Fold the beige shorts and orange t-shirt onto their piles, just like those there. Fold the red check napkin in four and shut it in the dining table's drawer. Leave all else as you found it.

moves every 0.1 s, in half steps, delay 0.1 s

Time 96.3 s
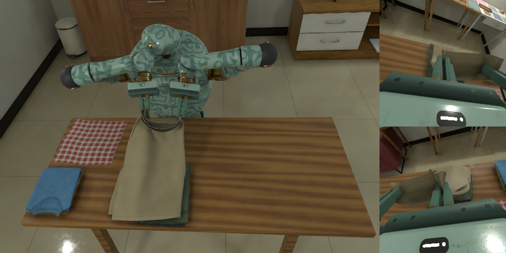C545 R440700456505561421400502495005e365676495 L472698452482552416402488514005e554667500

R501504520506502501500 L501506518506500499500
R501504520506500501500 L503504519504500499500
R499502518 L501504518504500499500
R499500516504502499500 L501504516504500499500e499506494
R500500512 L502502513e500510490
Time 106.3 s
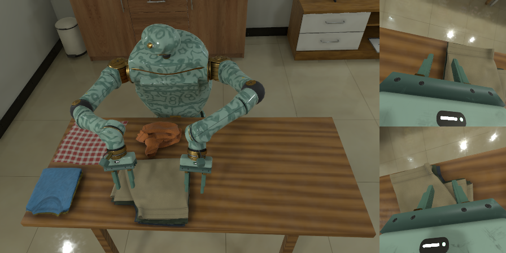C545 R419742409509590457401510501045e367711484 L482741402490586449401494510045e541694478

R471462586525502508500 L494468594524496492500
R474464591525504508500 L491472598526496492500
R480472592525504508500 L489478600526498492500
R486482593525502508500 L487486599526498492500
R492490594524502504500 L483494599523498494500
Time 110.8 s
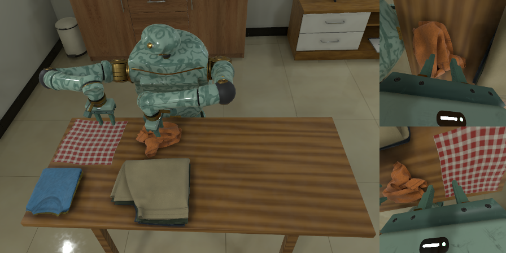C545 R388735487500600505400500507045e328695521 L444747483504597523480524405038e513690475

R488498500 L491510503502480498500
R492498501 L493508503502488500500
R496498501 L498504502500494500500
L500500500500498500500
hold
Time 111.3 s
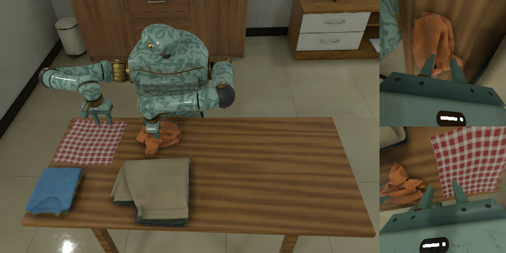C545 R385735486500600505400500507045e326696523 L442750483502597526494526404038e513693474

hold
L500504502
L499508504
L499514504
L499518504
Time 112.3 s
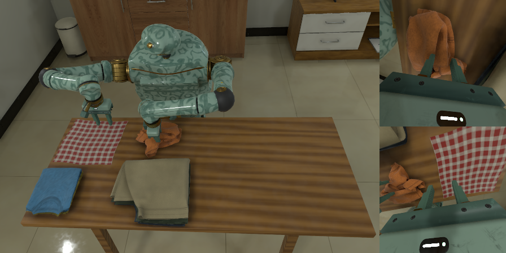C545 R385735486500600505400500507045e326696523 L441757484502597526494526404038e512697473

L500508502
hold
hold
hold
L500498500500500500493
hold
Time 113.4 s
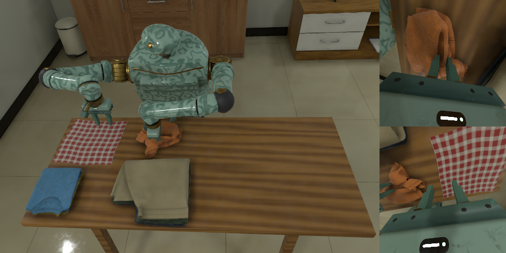C545 R385735486500600505400500507045e326696523 L441758484502597526494526404017e512698473

hold
L500500500500500500497
hold
L500500502500500500497
hold
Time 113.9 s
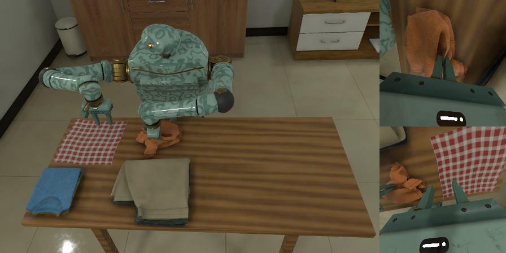C545 R385735486500600505400500507045e326696523 L441758484502596526494526404004e512698473

hold
hold
hold
L502498500498500500504
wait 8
L500484500498502502490
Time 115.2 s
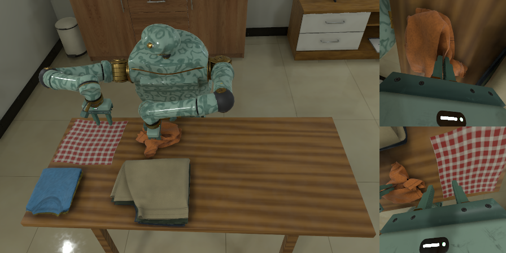C545 R385735486500600505400500507045e326696523 L441758484502597526494526404004e512698473

L502466500496508501500
L504450499492512501500
L505440497489514502500
L507434497489514502500
L509434497490514500500
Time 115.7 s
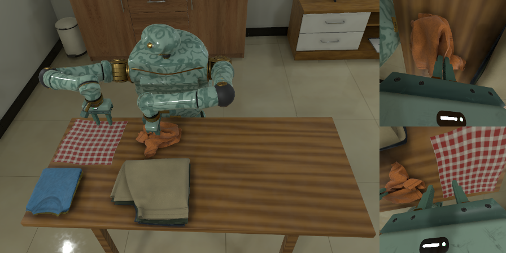C545 R385735486500600505400500507045e326696523 L442748483502598520486520403004e513691475

L509434495492516501500
L509434495491518503500
L509434497493520503500
L511434498496520501500
L513436498496520501500
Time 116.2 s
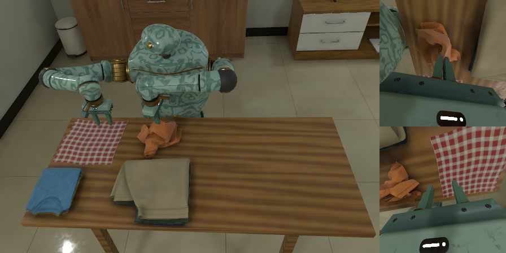C545 R385735486500600505400500507045e326696523 L444730482503599512470512405004e515678480

L513436498493522503500
L513434498493522503500
L515434496496520501500
L515436496496520501500
L517436497495520503500
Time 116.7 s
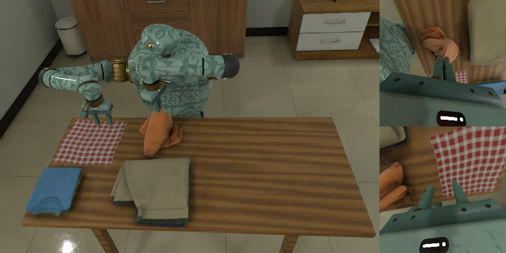C545 R385735487500600505400500507045e326696523 L448712482502600507452507413004e518667487

L519436497495520503500
L519438497496520501500
L514444498496518501500
L513450498496516501500
L512462500496512501500
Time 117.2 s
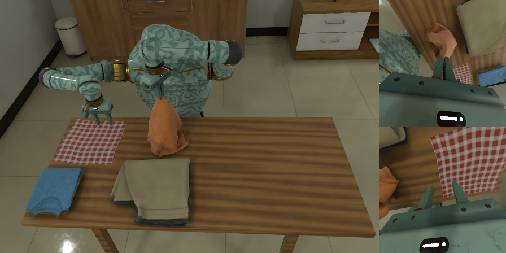C545 R385735487500600505400500507045e326696523 L452695481500600502436502423004e520659494

L510474500498508502500
L504486501
L500496500500502500500
L500500502
hold
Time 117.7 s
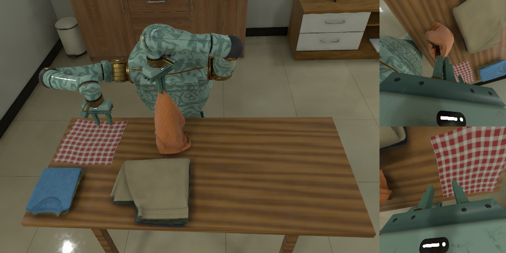C545 R385735486500600505400500507045e326696523 L454689480500600500431500428004e521656497

hold
hold
hold
hold
hold
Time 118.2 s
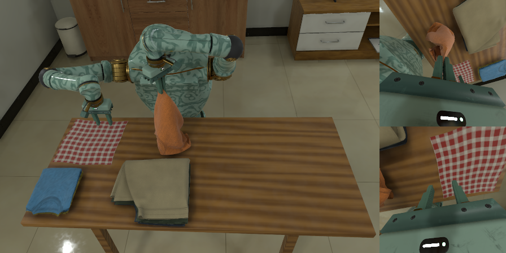C545 R385735486500600505400500507045e326696523 L454689481500600500431500428004e521656497

R502500500496492499500 L502496500498494500500
R504500501492484497500 L504492499498486500500
R508500501490476496500 L508488499500480500500
R510500500489470496500 L508486499500474500500
R512502500489468496500 L508486499500472500500
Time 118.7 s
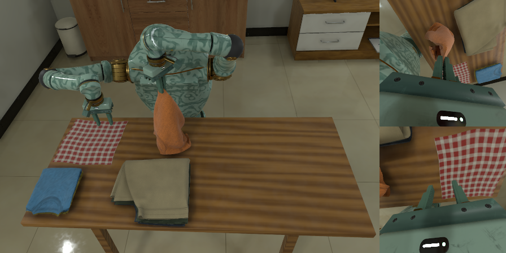C545 R386735486502600501400502495045e326697524 L455688480500600500438500421004e522655498

R512502500486470498500 L508488499500472500500
R513502498487470496500 L510488500500472500500
R514502498489468496500 L510486500498472500500
R514502498489468496500 L508486499498472500500
R516502501487470496500 L508486499500472498500
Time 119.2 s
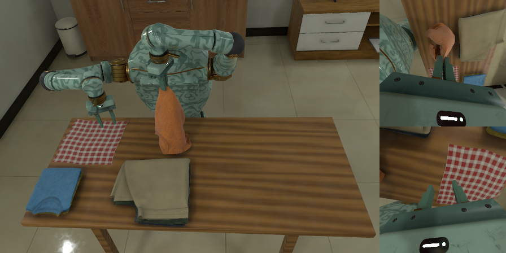C545 R390736486507599491406503465045e325701525 L457685480500600500462500408004e523654500

R516502501487470496500 L509486497500472498500
R516504499487468496500 L509486497500470500500
R518504499489468496500 L510486500500470500500
R518502501489470494500 L510486500498472500500
R520502501488472490500 L508486499498472500500
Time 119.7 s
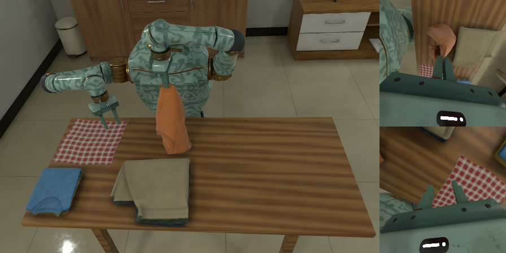C545 R394737485515597482421501439045e324705525 L460681479500600501488501401004e523652502

R520502499488472486500 L508486499500470500500
R524504500491470484500 L509486497500470500500
R524504502491472482500 L511486498500472500500
R526504502491472482500 L510486500500472500500
R526502502491472484500 L508486499500470500500
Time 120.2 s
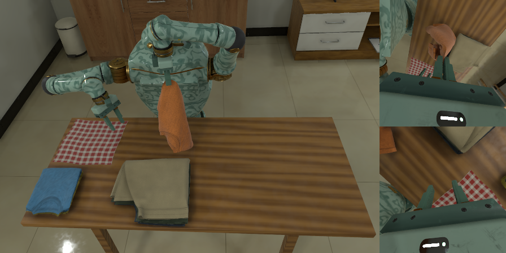C545 R401739486535591480443503418045e321711530 L463677478500600500518500402004e524651504

R526504500491472484500 L508488499500470500500
R528504501491472482500 L510486500500470498500
R528504503491472484500 L510486500498472498500
R528504505491472484500 L508486499498472500500
R526504502492474485500 L509488497500474500500
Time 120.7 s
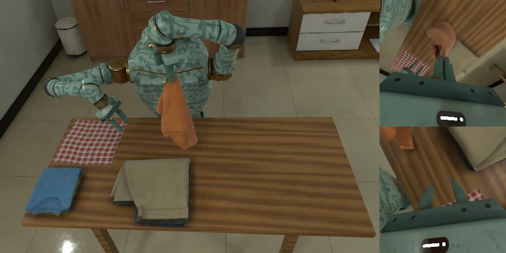C545 R408740486552584484466503406045e321715531 L465674478500600500542500409004e524649506

R522504502492478486500 L508488499500478500500
R518504503493484491500 L506492501500482500500
R513500504495490493500 L504494501500488500500
R508500501499494496500 L502496500500494500500
hold
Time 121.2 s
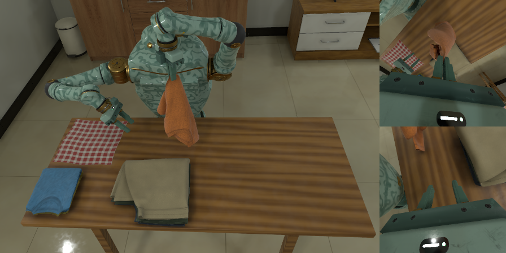C545 R414741487563577490484500401045e321718531 L467672477500600500559500419004e524649507

hold
hold
hold
hold
hold
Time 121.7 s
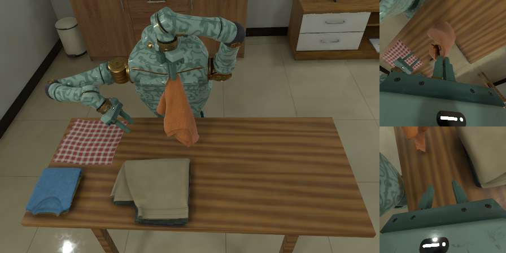C545 R414741486564576490485500401045e321718531 L466672477500600500559500419004e524648508

hold
hold
hold
hold
hold
hold
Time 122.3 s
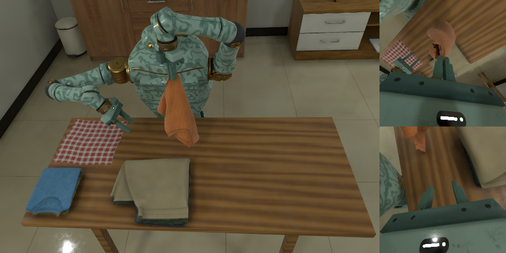C545 R414741486564576490485500401045e321718531 L466672477500600500559500419004e524648507

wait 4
R508498501499500496500 L506500499500496500500
R516496501496502487500 L513502496500494500500
R524496500495502481500 L517506493500492500500
R531494499494502477500 L521508494500490500500
R533494497494504475500 L524508492500490500500
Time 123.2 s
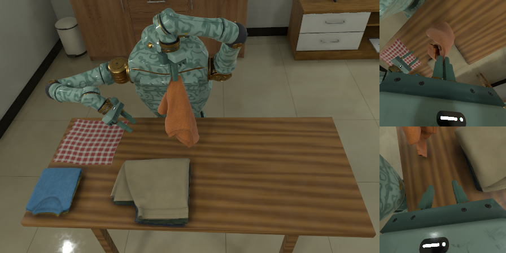C545 R417741486570571489484500401045e321720532 L469672476500600500562500422004e526649507

R533494497494504475500 L524506492500490500500
R533494499494504475500 L524506492500490500500
R531494499494504475500 L524506492500490500500
R531494499494504475500 L524508492500488500500
R531494499494504475500 L524508492498488500500
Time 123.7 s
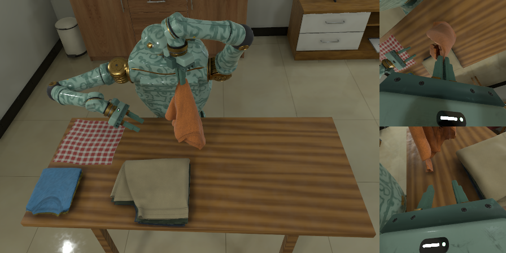C545 R426739486584551483480499402045e320724534 L475675473500600500569501428004e532651506

R533494499494502475500 L524506492500490498500
R531494499494502475500 L522506492500490498500
R526494500496504477500 L520506491500490500500
R524494500495504481500 L517506495500492500500
R518496499496502485500 L515504496500494500500
